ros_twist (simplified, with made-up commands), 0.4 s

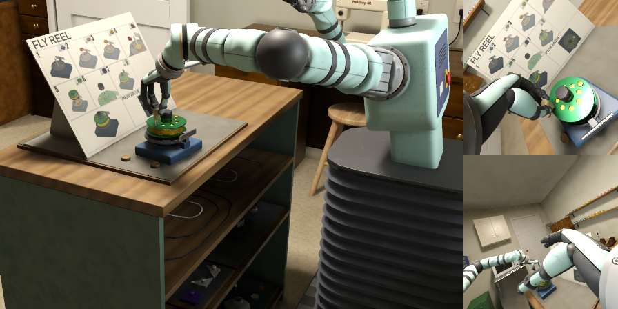R 383 -82 332, -33 93 -14, 85 36 40, 81, tips 13 -10 103, 18 89 104, 3 90 105. L 539 356 132, 0 -2 -100, -98 17 0, 9, tips 13 -28 105, 21 -50 106, 6 -50 105. Camera -154 1488 601, 37 -84 -40, -91 -42 3

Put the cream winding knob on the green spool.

right_twist: {linear: {x: 0.000, y: 0.000, z: 0.000}, angular: {x: 0.00, y: 0.00, z: 0.00}}
right_gripper: {position: 0.081}
right_thumb: {thumb_x: 0.000, thumb_y: 0.000, thumb_z: 0.000}
right_index: {index_x: 0.000, index_y: 0.000, index_z: 0.000}
right_middle: {middle_x: 0.000, middle_y: 0.000, middle_z: 0.000}
left_twist: {linear: {x: 0.001, y: 0.000, z: -0.024}, angular: {x: -0.02, y: 0.01, z: 0.00}}
left_gripper: {position: 0.000}
left_thumb: {thumb_x: 0.000, thumb_y: 0.000, thumb_z: 0.000}
left_index: {index_x: 0.000, index_y: 0.000, index_z: 0.000}
left_middle: {middle_x: 0.000, middle_y: 0.000, middle_z: 0.000}
